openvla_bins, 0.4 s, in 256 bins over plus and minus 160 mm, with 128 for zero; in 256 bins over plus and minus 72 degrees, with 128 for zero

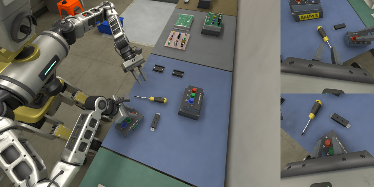R -38 89 698, 57 24 79, 44 72 -54, 30. L 10 -68 770, 48 86 18, -80 51 -32, 25. Base. Camera 1382, -4 -58 -81

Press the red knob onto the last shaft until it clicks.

119 162 77 132 133 123 131 128 128 128 128 128 128 57 128 128 128
